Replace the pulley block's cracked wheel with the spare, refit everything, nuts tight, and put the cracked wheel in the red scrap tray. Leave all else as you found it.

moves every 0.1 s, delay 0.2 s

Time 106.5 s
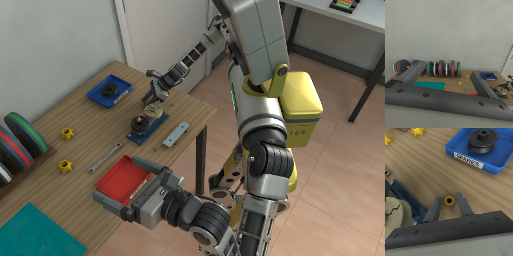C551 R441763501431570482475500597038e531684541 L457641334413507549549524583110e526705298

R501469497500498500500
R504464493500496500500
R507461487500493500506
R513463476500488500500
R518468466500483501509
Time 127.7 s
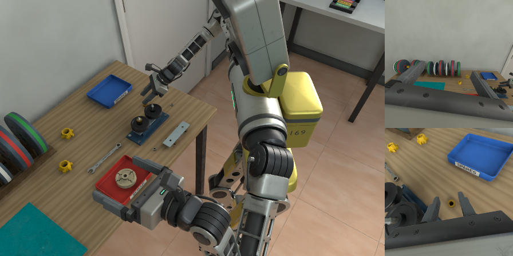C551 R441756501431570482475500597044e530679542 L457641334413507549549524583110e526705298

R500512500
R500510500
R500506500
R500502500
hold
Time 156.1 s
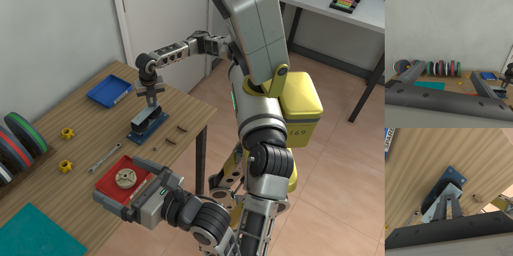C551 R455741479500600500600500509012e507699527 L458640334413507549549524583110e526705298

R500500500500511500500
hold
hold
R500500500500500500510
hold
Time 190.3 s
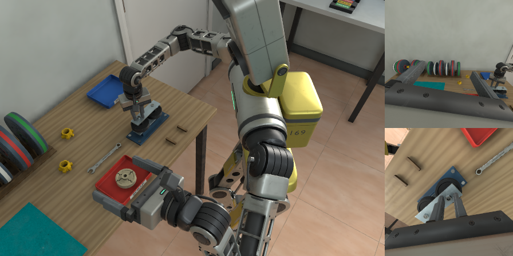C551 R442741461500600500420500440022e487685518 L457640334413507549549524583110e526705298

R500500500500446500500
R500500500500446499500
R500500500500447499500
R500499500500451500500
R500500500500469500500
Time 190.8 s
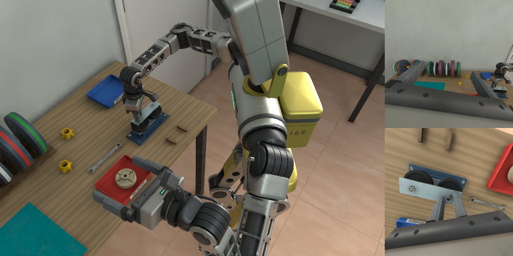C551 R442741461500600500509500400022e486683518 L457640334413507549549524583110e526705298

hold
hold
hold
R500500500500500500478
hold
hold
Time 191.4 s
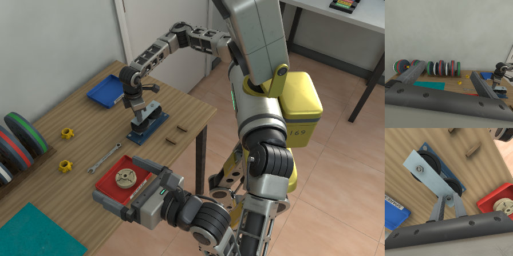C551 R442741461500600500545500411022e486682518 L457640334413507549549524583110e526705298

hold
R500500500500512500500
R500500500500534500500
R500500500500548500500
R500500500500552500500
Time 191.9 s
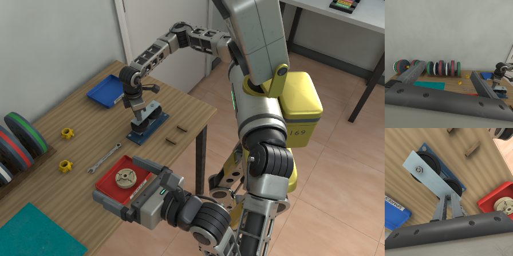C551 R442741461500600500532500405012e486683518 L457641334413507549549524583110e526705298

R500500500500553500500
R500500500500553500500e500501500
R500500499500553500500
R500500499500553500500
R500500499500553500500
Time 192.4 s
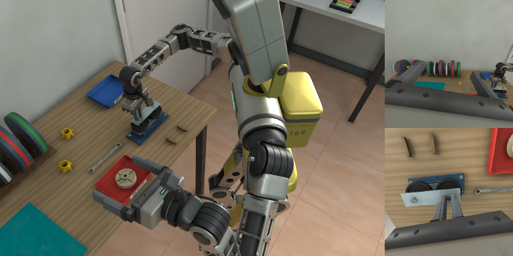C551 R442741461500600500438500421012e487684518 L457641334413507549549524583110e526705297

R500500499500553500500
R500500499500553500500
R500500499500553500500
R500500499500553500500
R499500499500554500500
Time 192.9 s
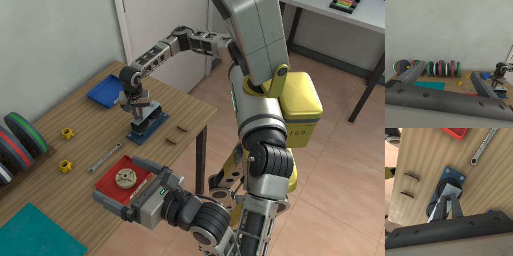C551 R443741461500600500401500510012e487687518 L457640334413507549549524583110e526705297

R499500499500554500500
R499500499500553500500
R499500499500553500500
R499500499500553500500
R499500499500553500500
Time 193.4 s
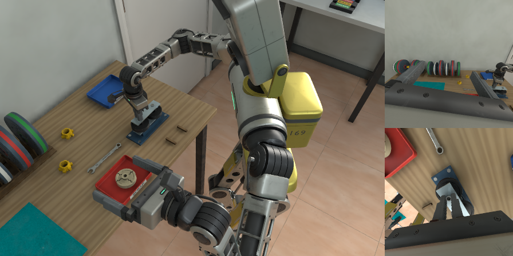C551 R443741461500600500456500590012e488690517 L458640334413507549549524583110e526705297

R499500500501553500500
R499500500501553500500
R499500500500553500500
R499500500500553501500
R499500500501553500500
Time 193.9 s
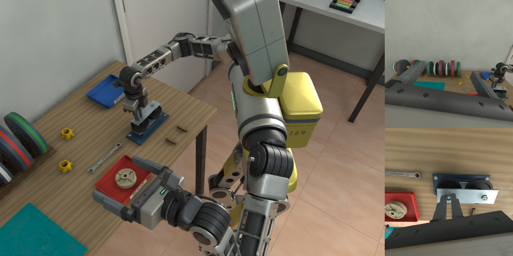C551 R443741461500600500552500585012e489694516 L457640334413507549549524583110e526705297

R499500500500554500500
R499500500500554500500
R499500500500541500500
R499500500500519500500
R500500500500505500500
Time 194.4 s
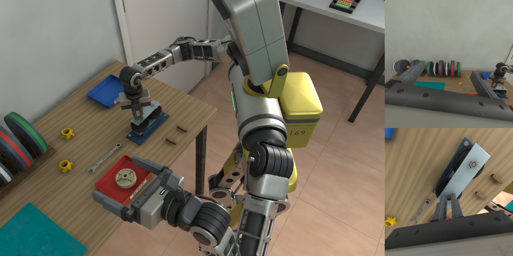C551 R443741461500600500600500504012e490698514 L458640334413507549549524583110e526705297

hold
hold
R500500500500500500510
hold
hold
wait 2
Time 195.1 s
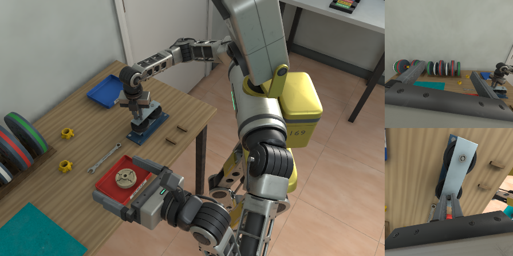C551 R443741461500600500600500494012e490698514 L457640334413507549549524583110e526705297

hold
R500500500500488500500
R500500500500466500500
R500500500500452500500
R500500500500448500500
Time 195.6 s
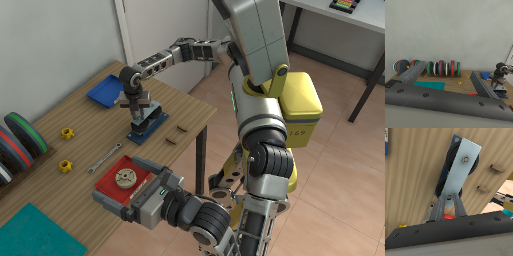C551 R442741461500600500598500517022e490697514 L457640334413507549549524583110e526705297

R500500500500447500500
R500500501500446500500
R500500501500446500500
R500500500500447500500
R500500499500447500500
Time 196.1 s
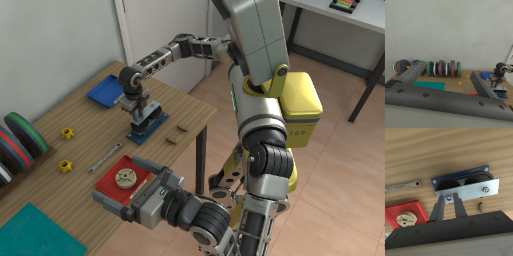C551 R443741461500600500538500592022e489693516 L457640334413507549549524583110e526705297

R500500500500447500500
R500500500499447500500
R500500500499447500500
R500500500500447500500
R500499500500447500500
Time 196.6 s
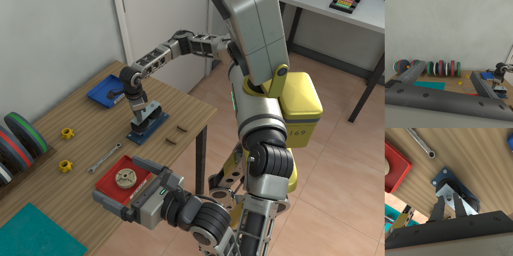C551 R443741461500600500443500582022e488690517 L457640334413507549549524583110e526705297

R500499500500447500500
R500500500500447500500
R500500500500447500500
R500501500500447500500
R500500500500447500500
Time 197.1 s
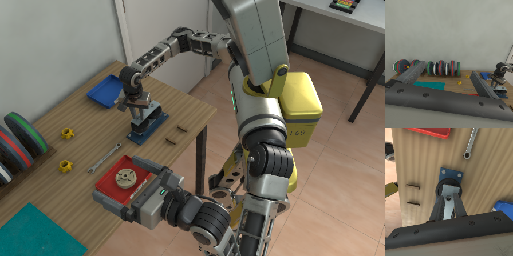C551 R443741461500600500400500495022e487687517 L457640334413507549549524583110e526705297

R500500500500447500500
R500500500500446500500
R500500500500446500500
R500500500500447500500
R500500500500447500500
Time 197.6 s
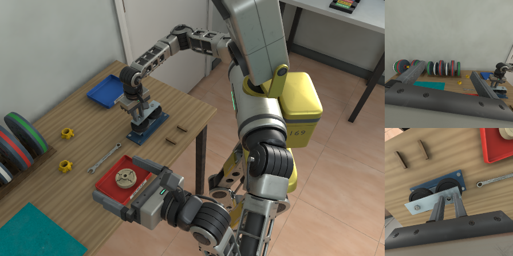C551 R443741461500600500451500413022e487684518 L457640334413507549549524583110e526705297

R500500500500447500500e498493500
R500499500500447500500
R500500500500459500500
R500500500500480500500
hold
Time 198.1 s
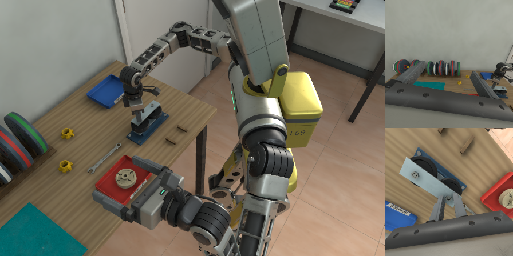C551 R443741461500600500541500409022e486682518 L457640334413507549549524583110e526705297

hold
R500500500500501500478
hold
hold
hold
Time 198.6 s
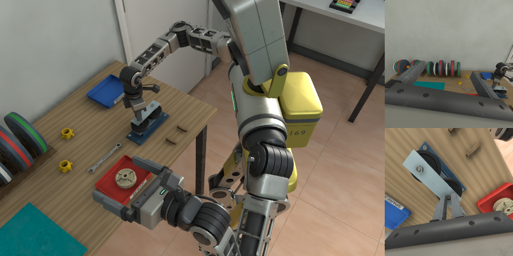C551 R442741461500600500545500411012e486682518 L457640334413507549549524583110e526705297

R500500500500503499500
R500500500500522499500
R500500500500542500500
R500500500500551500500
R500500500500553500500
R500500500500554500500
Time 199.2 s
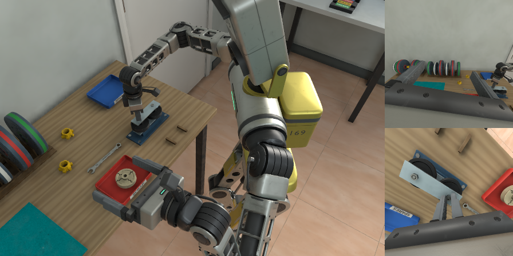C551 R442741461500600500504500400012e486683518 L457641334413507549549524583110e526705297

R500500500500553500500
R500500499500553500500
R500500499500553500500
R500500499500553500500
R500500499500553500500
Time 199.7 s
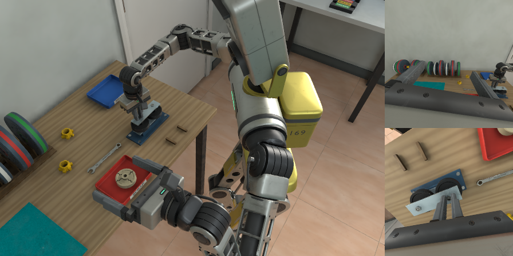C551 R443741461500600500417500444012e487685518 L457640334413507549549524583110e526705297

R500500499500553500500
R500500499500553500500
R500500499500553500500
R499500499500553500500
R499500499500553500500
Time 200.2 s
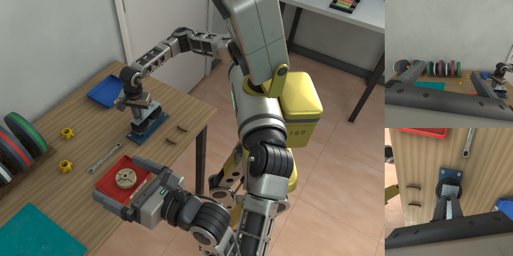C551 R443741461500600500408500539012e488688517 L457640334413507549549524583110e526705297

R499500499500554500500
R499500499500554500500e500502499
R499500499500553501500
R499500500500553501500
R499500500500553500500
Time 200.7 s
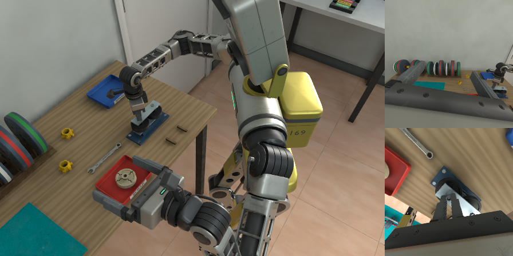C551 R443741461500600500485500599012e488691517 L458640334413507549549524583110e526705297

R499500500500553500500
R499500500500553500500
R499500500500553500500
R499500500500553500500
R499500500501553500500
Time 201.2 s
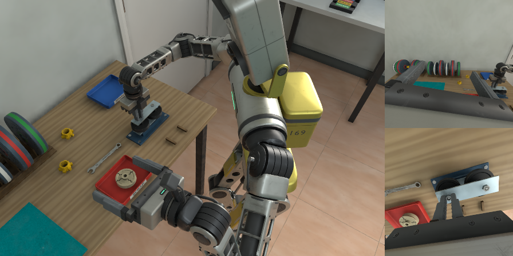C551 R443741461500600500575500566012e489694515 L457640334413507549549524583110e526705297

R499500500501550500500
R499500500500531500500
R500500500500511500500
hold
hold
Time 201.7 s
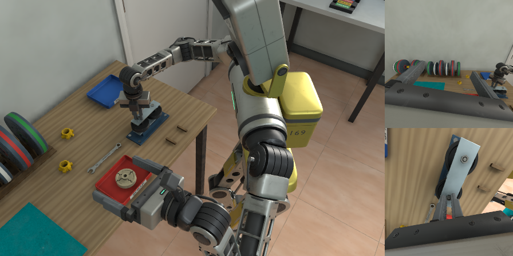C551 R443741461500600500600500495012e490697514 L458640334413507549549524583110e526705297

R500500500500500500510
hold
hold
hold
R500500500500496500500
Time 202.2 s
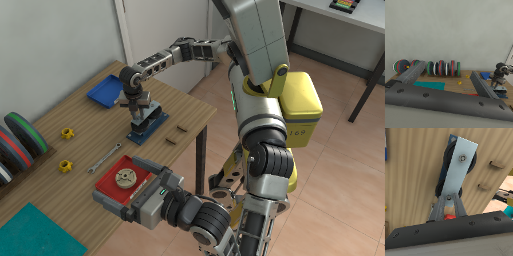C551 R443741461500600500600500494022e490697514 L457640334413507549549524583110e526705297

R500500500500477500500
R500500500500458500500
R500500500500449500500
R500500500500447500500
R500500500500447500500
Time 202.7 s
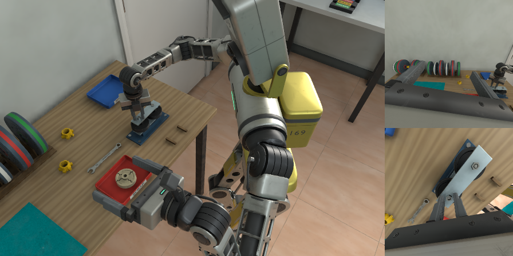C551 R443741461500600500589500545022e489695515 L457640334413507549549524583110e526705297

R500500500500447500500
R500500500499447500500
R500500500500446500500
R500500500500446500500
R500500500500447500500
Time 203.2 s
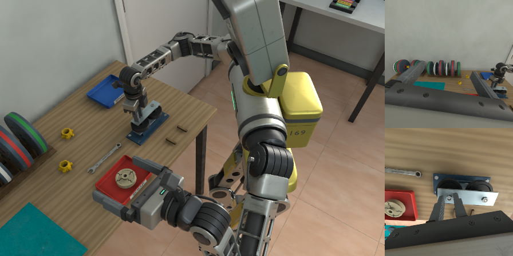C551 R443741461500600500509500600022e488691516 L457640334413507549549524583110e526705297

R500500501500447500500
R500500500500447500500
R500500500500447500500
R500500500500447500500
R500500500500447500500
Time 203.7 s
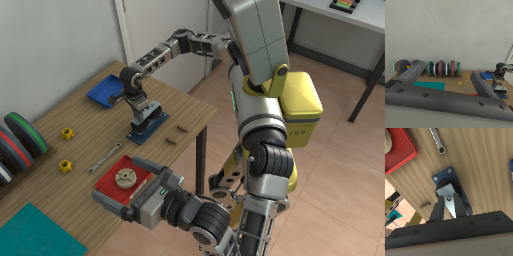C551 R442741461500600500421500561022e488688517 L457640334413507549549524583110e526705297

R500500500499447500500
R500500500500447499500
R500500500500447500500
R500500500500447500500
R500500500500447500500
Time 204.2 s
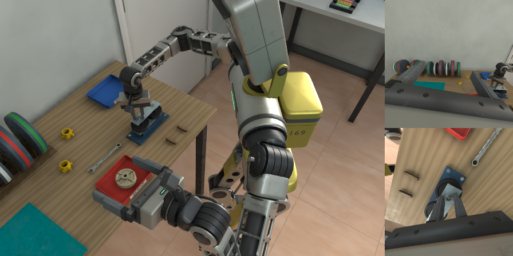C551 R443741461500600500406500466022e487686518 L457641334413507549549524583110e526705297

R500500500500447500500
R500500500500447500500
R500500500500447500500
R500500500500447500500
R500500500500446500500
